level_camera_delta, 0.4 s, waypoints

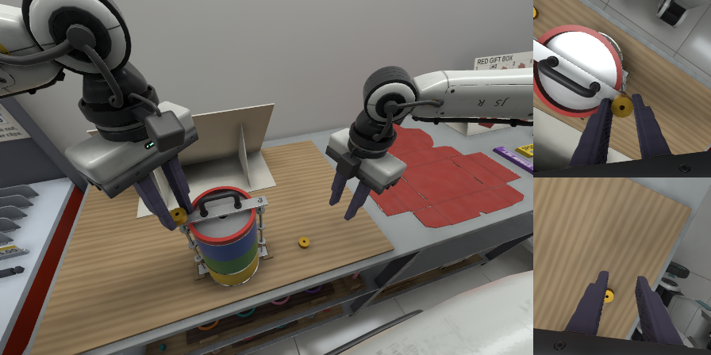R 171 392 300, 0 100 1, 53 0 -85, 36. L -149 297 213, 0 100 0, -53 0 -85, 27. Base. Head -21 45. Camera 533, 0 71 71, 100 0 0

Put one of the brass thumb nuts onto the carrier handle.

R500500500 L500502501500600500483 E500500
